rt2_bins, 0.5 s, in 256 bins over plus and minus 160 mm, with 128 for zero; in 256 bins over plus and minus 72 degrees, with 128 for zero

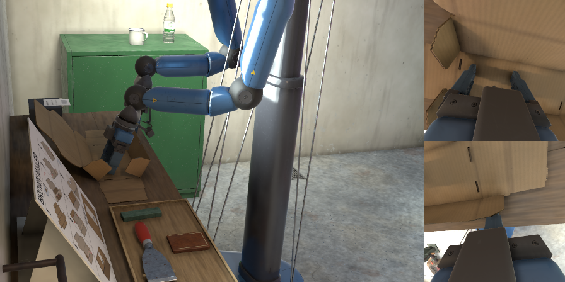R 322 -213 35, 23 10 -97, -14 -98 -13, 0. L 477 -8 19, 38 -6 -92, -15 -99 0, 80. Base. Camera 944 1462 708, -45 -81 -37, -88 47 6

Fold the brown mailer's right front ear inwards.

0 158 122 141 144 126 130 255 128 128 128 128 128 128 38 128 128 128
